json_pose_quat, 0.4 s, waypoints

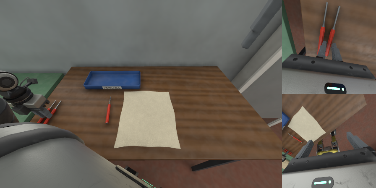R 387 -116 1227, 0 0 -100, 0 -100 0, 110. L 129 531 889, 0 0 -100, 40 -92 0, 19. Base. Head 27 49. Camera 110 35 1307, 59 30 -75, 45 -89 0
{"right": {"position": [0.387, -0.116, 1.227], "rotation": [0.001, -1.000, 0.001, 0.000], "gripper": 0.110}, "left": {"position": [0.129, 0.531, 0.889], "rotation": [0.001, 0.979, 0.204, -0.002], "gripper": 0.019}, "base": [0.000, 0.000, 0.000], "head": [0.466, 0.849]}

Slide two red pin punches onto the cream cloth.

{"left": {"position": [0.123, 0.544, 0.894], "gripper": 0.054}}
